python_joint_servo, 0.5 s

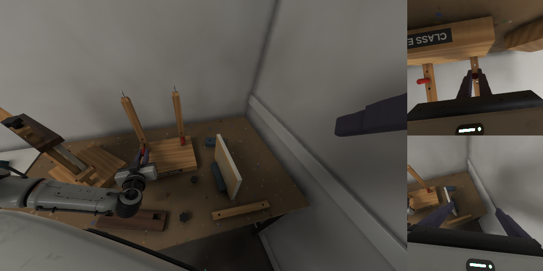R joints 15 137 49 136 -50 70 -111, 314 -179 1242, 64 0 -77, 0 -100 0, 128. L joints 33 65 -90 125 -33 -93 -63, 439 385 862, 84 47 -29, -49 87 0, 17. Torso joints 377. Base. Head 16 45. Camera 148 22 1348, 68 19 -71, 28 -96 0
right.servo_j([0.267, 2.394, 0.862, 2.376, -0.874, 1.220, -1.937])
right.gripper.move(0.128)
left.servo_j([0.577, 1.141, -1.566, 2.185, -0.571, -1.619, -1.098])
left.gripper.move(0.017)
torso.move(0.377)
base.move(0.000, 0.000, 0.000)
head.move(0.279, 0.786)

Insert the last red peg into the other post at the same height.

left.servo_j([0.592, 1.147, -1.551, 2.159, -0.549, -1.581, -1.098])
left.gripper.move(0.000)
